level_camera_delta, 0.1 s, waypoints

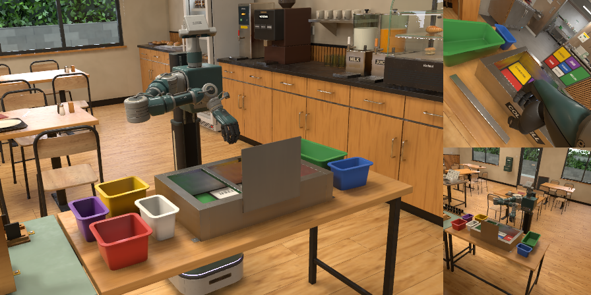R 14 578 1908, 0 100 2, 74 1 -67, 32, tips 15 23 125, 21 70 125, 3 70 125, -13 71 122, -28 73 110. Base. Camera 756, -1 31 95, 100 4 0

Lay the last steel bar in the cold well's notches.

R532524551499527499499t500500500m500499500r500502500l500500500 B500500500
